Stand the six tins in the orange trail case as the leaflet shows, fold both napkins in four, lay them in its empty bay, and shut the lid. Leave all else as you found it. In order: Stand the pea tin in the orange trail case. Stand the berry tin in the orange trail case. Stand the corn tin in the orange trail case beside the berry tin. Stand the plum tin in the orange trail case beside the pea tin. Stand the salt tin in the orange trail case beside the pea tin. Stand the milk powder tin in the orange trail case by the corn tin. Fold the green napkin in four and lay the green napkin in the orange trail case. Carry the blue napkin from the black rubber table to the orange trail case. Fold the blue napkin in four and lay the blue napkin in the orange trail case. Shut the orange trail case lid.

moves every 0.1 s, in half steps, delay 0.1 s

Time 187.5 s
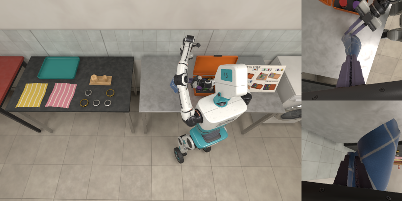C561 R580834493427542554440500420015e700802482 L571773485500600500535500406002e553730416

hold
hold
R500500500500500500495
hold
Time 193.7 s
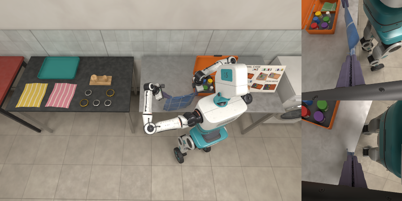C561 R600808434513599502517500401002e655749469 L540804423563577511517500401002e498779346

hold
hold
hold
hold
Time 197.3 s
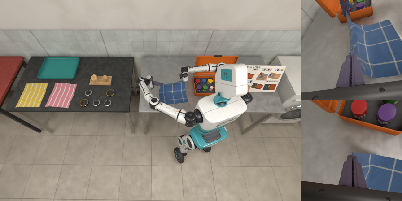C561 R588855502517595526516524404002e650774476 L528853492576560527516523404002e508798406

hold
hold
hold
hold
R503500482496502501500 L501496482496502501500
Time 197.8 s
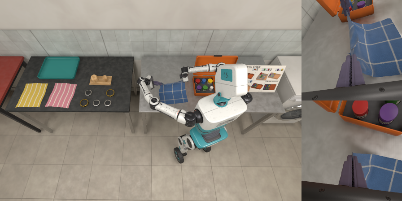C561 R588855503516595527517524404002e650775476 L528853492575560528516524404002e508799406

R505500460492504501500 L503496460492506501500
R507504434488506502500 L506500438486506502500
R508510416483508503500 L509512420483506505500
R511526411486506502500e509508506 L508530414487504508500
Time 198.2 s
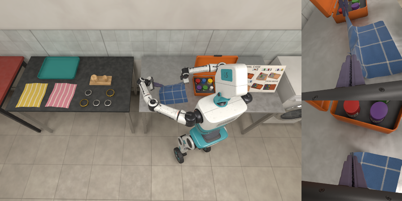C561 R589855494516596521514519403002e652775477 L529853484575562522513518403002e505797400

R511540413490502498500e498510500 L508546418490502509500
R509552422 L508556428495500507500
R509556435 L507558436
R508558442 L505556444502500502500e491508456
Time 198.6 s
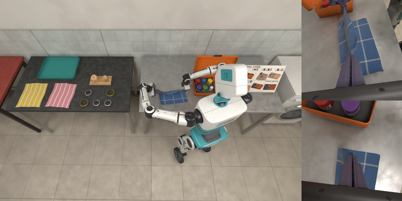C561 R591863476516598514511512401002e652777477 L530862467571569516511512401002e499797385

R505556448502500500500 L504554450504500501500e493504458
R503548458504500501500 L505546458
R504538466 L503538468502500500500
R504530474 L502528476
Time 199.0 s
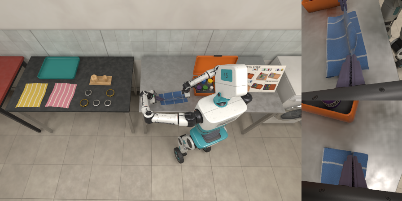C561 R593875464516597516511514402002e649783476 L532874455570569518511514402002e497799375

R504524478500500502538 L502524478500502500538
R501512482 L503514482
R500502486 L503504484
R503498484 L500498486
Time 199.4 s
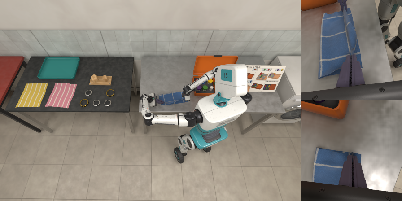C561 R593880459515598516511514402002e647786475 L532879451571569518510514402002e497800372

R503498484 L500496486
R500498486 L503496484
R500494486 L503494484
R502478488 L502480488
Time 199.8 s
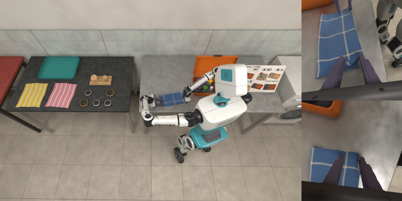C561 R594880456515598516511514402040e647786475 L533878447570569518510514402040e497799369

R501462492e502472500 L501464492
R500454502498494500500 L511454494501506504500
R500452512496484501500 L521452495505512509500
R499464518491476503500 L525466498508520513500
